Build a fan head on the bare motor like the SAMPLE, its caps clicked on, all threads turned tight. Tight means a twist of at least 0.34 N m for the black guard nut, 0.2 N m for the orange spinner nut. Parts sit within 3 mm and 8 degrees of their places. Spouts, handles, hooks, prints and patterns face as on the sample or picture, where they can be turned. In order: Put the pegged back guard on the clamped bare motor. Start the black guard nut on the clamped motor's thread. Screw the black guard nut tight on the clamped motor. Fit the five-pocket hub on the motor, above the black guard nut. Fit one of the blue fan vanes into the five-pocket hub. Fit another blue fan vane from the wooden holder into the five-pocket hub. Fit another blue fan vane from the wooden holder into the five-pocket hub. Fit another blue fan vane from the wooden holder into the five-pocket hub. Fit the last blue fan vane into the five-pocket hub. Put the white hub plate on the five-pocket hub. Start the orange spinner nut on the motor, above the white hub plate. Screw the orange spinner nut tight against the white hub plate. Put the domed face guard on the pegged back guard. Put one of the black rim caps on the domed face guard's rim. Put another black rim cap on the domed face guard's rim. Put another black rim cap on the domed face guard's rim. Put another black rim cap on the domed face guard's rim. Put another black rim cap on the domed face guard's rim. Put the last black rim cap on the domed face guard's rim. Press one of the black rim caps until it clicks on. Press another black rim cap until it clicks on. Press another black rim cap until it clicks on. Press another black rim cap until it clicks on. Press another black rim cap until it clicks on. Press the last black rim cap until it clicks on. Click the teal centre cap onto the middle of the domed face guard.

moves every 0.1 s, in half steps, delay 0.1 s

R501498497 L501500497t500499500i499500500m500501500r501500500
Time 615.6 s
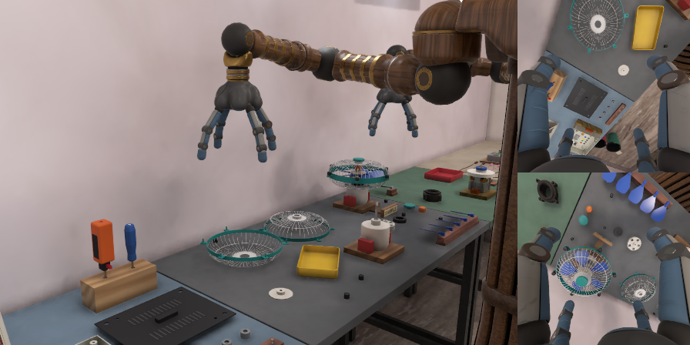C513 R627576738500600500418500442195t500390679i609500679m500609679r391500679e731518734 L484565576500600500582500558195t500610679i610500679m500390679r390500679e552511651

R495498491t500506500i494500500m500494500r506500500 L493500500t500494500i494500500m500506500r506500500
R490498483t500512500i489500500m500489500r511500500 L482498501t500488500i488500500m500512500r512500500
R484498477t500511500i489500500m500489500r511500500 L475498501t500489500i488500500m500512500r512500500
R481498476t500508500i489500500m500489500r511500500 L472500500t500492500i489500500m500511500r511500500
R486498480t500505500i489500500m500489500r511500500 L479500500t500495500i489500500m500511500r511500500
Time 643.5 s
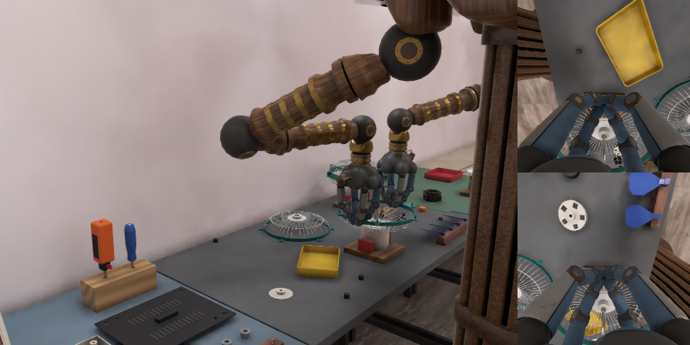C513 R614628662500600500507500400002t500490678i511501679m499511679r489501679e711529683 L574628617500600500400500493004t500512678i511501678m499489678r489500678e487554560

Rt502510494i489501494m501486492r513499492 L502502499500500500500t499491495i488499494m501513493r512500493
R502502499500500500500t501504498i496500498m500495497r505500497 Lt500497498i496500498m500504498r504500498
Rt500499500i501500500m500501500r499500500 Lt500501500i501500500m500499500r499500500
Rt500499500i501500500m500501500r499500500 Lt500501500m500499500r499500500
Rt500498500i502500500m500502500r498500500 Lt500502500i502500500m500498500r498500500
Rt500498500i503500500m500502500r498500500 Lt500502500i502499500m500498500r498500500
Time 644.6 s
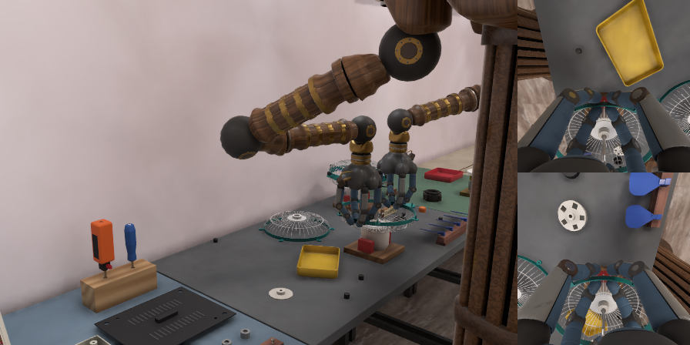C513 R614628663500600500507500400035t500473679i526501679m500527678r473501678e712529683 L574628617500600500400500493023t500522678i522500678m499480678r480500678e487554560

Rt500488500i514499500m500512500 Lm501499500
Rt500493500m500507500
Ri504500500
L501498497
R501492497e495492503 L501490497
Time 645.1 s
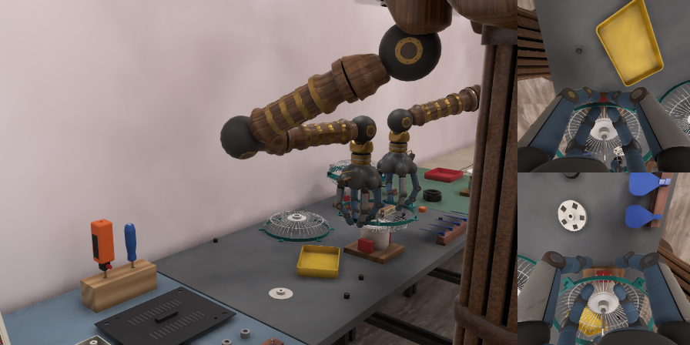C513 R614628663500600500507500400064t500458679i542500679m500542678r458500678e712529683 L574628617500600500400500493023t500522679i522500679m500479679r479500678e487554560

R501482497e496484505 L501482497
R499468498 L501470497
R502460503 L495458499
R516472535500502500500 L470450497
R530492571501506502500 L443448494
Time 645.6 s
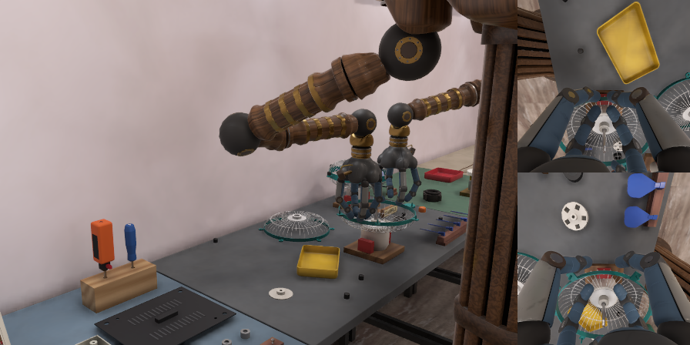C513 R614621664500600500507500400064t500458679i542500679m500542678r458500679e714524684 L573621617500600500400500493024t500522679i522500679m500479679r479500678e484550559

R540514595501508502500 L416452491
R546530605503508501500 L399458490
R545540608503510501500 L392462489
R544544606503510501500e522512490 L392464489
R543550605504508502500e514514492 L390468490
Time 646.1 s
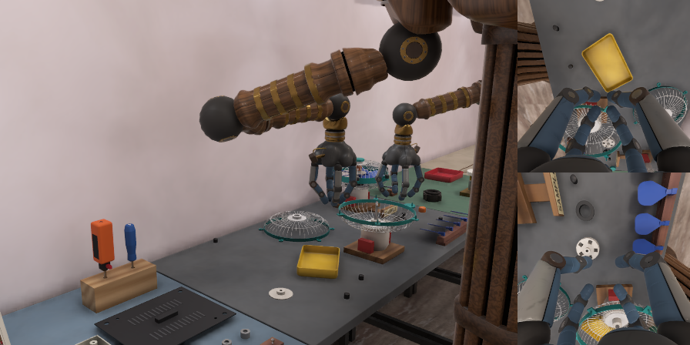C513 R625628691499600501499501400065t500458679i542500679m500542678r458500679e725524680 L547609615501600500400501493024t500522679i522500679m500479679r479500678e473537539

R541556601504508502500 L390468490
R537566587503508501500 L390468490e481452432
R530572571503506501500 L391468488
R518560543 L389468489
R506542518 L390468490
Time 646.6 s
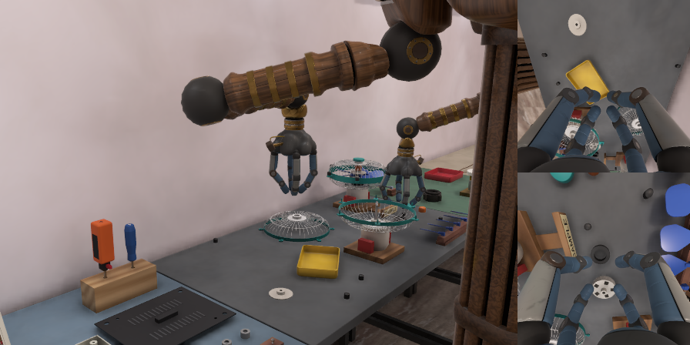C513 R635646715498600501492501400065t500458679i542500679m500542678r458500679e724533678 L517600613501600500400501493024t500522679i522500679m500479679r479500678e468525518

R501520502 L392468489
L392468489e497468463
L401470489e497468472
L412472492e498474480
R500500500 L436480494
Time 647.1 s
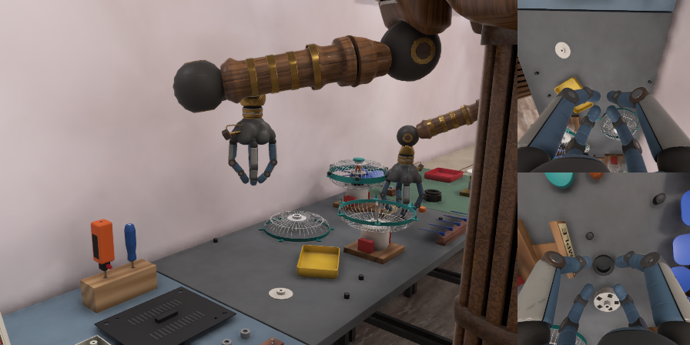C513 R635650716498600502492502400065t500458679i542500679m500542678r458500679e724534678 L488592611501600500400501493024t500522679i522500679m500479679r479500678e468517507

L463488496
L485494497
hold
hold
hold
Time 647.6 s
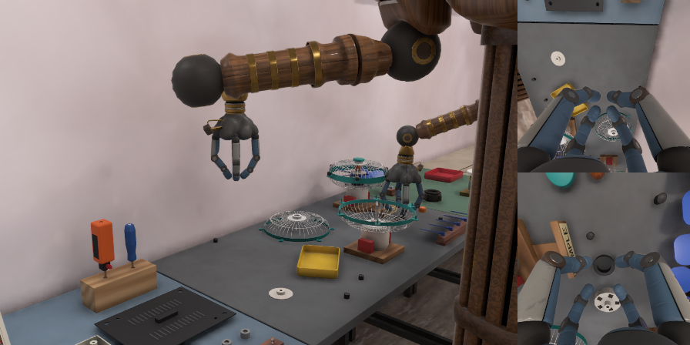C513 R635650717498600502492502400065t500458679i542500679m500542678r458500679e723535678 L480590610501600500400501493024t500522679i522500679m500479679r479500678e468516506

L502498499
hold
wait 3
R503512498501502502500 Lt500505500i505500500m500494501r494500501
R503528498 Lt500511500i511500500m500489501r488500501
R502540499 Lt500515500i515500500m500484500r484500500
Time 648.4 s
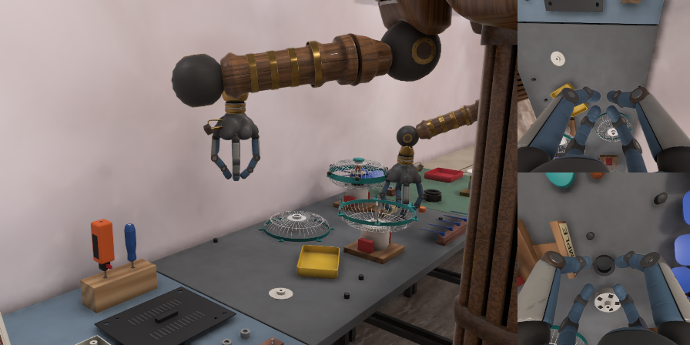C513 R635652717498600503491503400065t500458679i542500679m500542678r458500679e723537677 L480590610500600500400500493029t500525679i524500679m500476679r476500679e468516506

R499542498e477522500 Lt500517500i518500500m500482500r482500500
R502534499 Lt500517500i518500500m500481500r482500500
R502520499 Lt500516500i517500500m500483500r483500500
hold
R501504497500500500500
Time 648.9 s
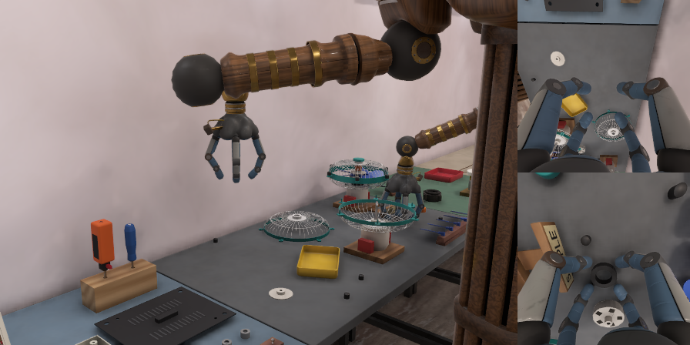C513 R635660717498600503491502400064t500458679i542500678m500542678r458500679e721540677 L480590610500600500400500493081t500551679i550500679m500450679r450500679e468516506

hold
Ri500501501m501501501 Li501500500r499500500
hold
hold
Ri500501501m500501501 L504498500
hold
